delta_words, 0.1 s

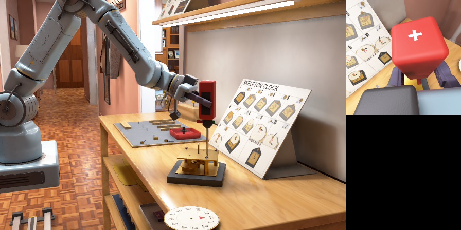R 107 150 1009, 88 38 -29, -30 -2 -95, 41. Base. Camera 387, 0 19 98, 100 0 0

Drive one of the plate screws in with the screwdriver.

R left 1 down 6 away 1 tipaway 1 tipleft 1 close 10 B500500500
